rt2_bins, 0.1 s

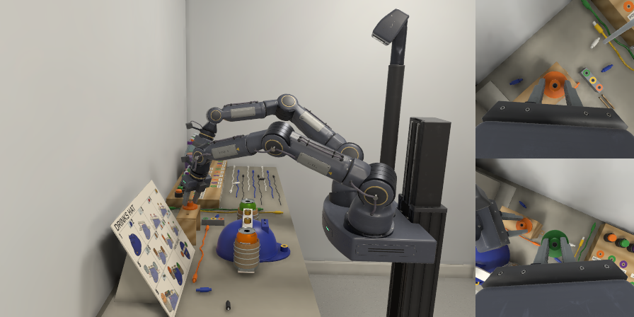R 697 -203 250, 35 20 -91, 50 -86 0, 22. L 695 -72 137, 29 -29 -91, -71 -71 0, 38. Base. Camera 443 1437 648, 4 -98 -22, -100 -5 2

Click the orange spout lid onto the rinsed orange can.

0 128 128 128 128 128 128 217 128 128 128 128 128 128 170 128 128 128
